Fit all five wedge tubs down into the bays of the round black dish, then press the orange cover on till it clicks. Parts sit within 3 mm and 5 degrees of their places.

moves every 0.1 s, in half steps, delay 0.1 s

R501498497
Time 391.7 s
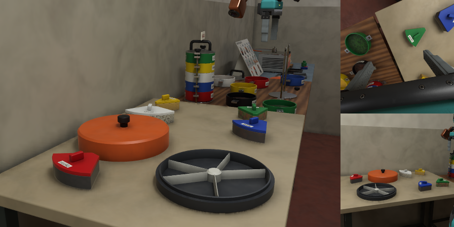C516 R584523557500600500450500414110

R498506494500504500500
R494518487500510500500
R487544475500528500500
R477574460500550500460
R468602449500576500460
R463618441501594502460
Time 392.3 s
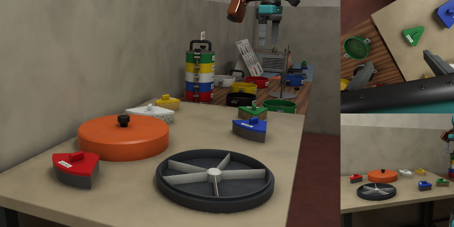C516 R583529555500600500440500420109

R460626437501608502460
R459630436501612502467
R460630437500610500500
R463628441500600500500
R472610452500578500500
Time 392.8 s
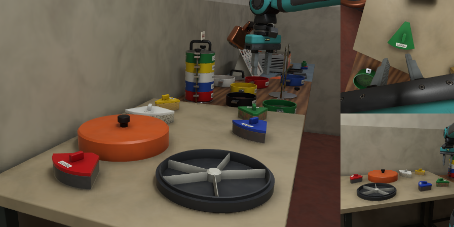C516 R575553544500600500403500476036

R482586469500554500500
R491554482500530500500
R497528492
hold
hold
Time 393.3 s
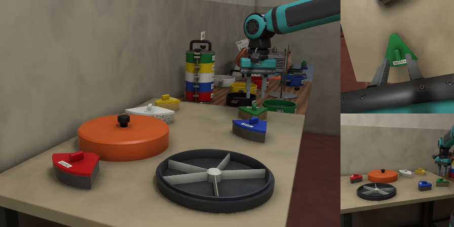C516 R571570538500600500401500513036

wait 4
R501496497
hold
hold
hold
R502500499
R502512499
R502528499503500501492
R502540499
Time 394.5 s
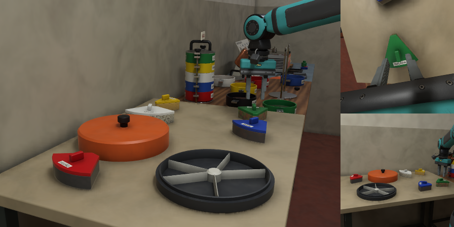C516 R571571537500600500401500513036

R501546497503500501492
R501536497
R500524500500500500492
R502512499
R502504499500500500495
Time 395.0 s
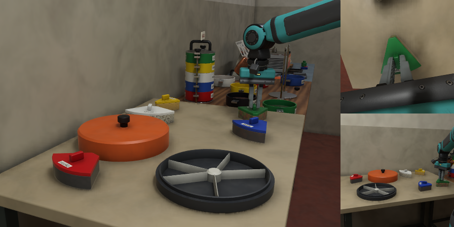C516 R571578537500600501401500513012

hold
hold
R502484499
R500466496500502500500
R495430482500506500500
R489402460500512500500
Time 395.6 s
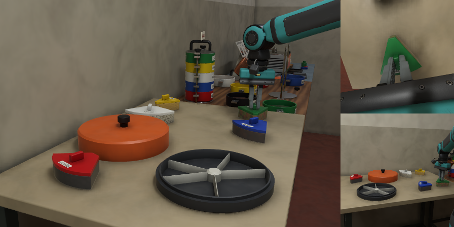C516 R571577537500600501401500513012

R477394422500520500500
R464406388500526500500
R452434357500530500500
R449460341498534501500
R446480333498538501500
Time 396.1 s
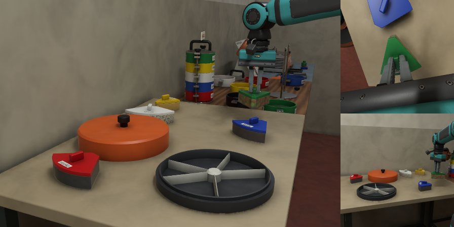C516 R566561523500600501403500526012

R445492331498540501500
R444496329498540501500
R444498329498542501500
R446500328498542501500
R446500328498542501500
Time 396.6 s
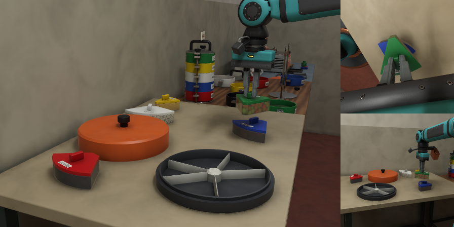C516 R555558491500600501413500550012

R446500328498540501500
R446502328498540501500
R444504329498538501500
R445512331498536501500
R450526342497530499500
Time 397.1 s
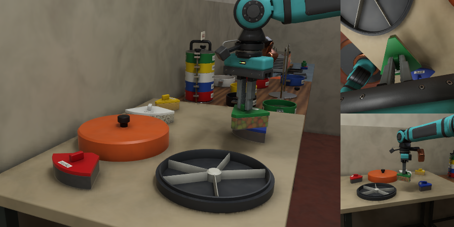C516 R544559459500600502430499572012

R456542360497526499500
R468552402
R482550442498510501500
R494536475
hold
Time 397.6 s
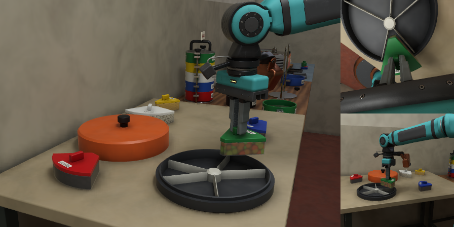C516 R536566434500600501443499582012

hold
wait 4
R503498501
R504498502
hold
hold
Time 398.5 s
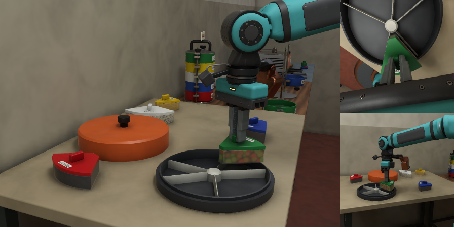C516 R536569433500600501443499582012

hold
hold
R501504502
R501512502499502498500
R503522501
R503530501
